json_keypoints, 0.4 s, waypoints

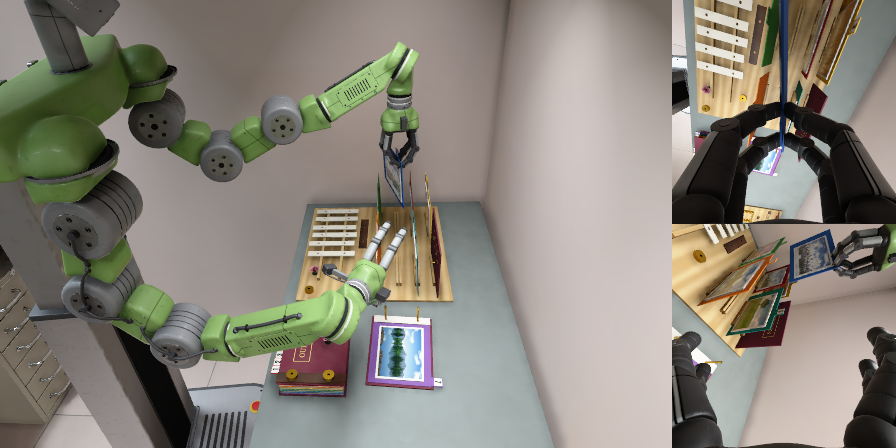R 565 -52 230, 46 84 -27, 30 13 94, 126, tips 18 -88 137, 18 88 138, -18 88 138, -18 -88 137. L 646 258 314, -1 0 -100, 100 10 -1, 0, tips 18 5 146, 18 -7 146, -18 -6 146, -18 6 146. Base. Camera 465 -847 904, 0 82 -57, 100 -5 -7
{"right": {"points": [509.5, -152.9, 261.7, 543.4, -61.4, 160.6, 587.2, -41.8, 298.6], "thumb": [18.3, -87.8, 137.4], "index": [18.4, 88.0, 137.9], "middle": [-18.4, 88.3, 138.1], "ring": [-18.4, -88.1, 137.4]}, "left": {"points": [646.7, 258.1, 434.5, 655.9, 258.5, 314.4, 636.0, 256.5, 314.6], "thumb": [18.4, 5.0, 146.5], "index": [18.4, -7.5, 146.1], "middle": [-18.4, -6.3, 145.7], "ring": [-18.4, 6.0, 145.7]}, "base": [0.0, 0.0, 0.000]}

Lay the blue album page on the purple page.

{"right": {"points": [518.8, -171.1, 248.0, 556.2, -57.2, 174.8, 556.5, -57.1, 320.9], "thumb": [18.3, -88.6, 137.8], "index": [18.4, 88.5, 137.4], "middle": [-18.4, 88.5, 137.5], "ring": [-18.4, -88.1, 137.3]}, "left": {"points": [647.2, 145.5, 434.3, 654.9, 148.7, 314.2, 637.7, 138.5, 314.5], "thumb": [18.4, -8.9, 139.0], "index": [18.4, 12.1, 135.4], "middle": [-18.4, 10.5, 136.9], "ring": [-18.4, -11.0, 137.2]}}
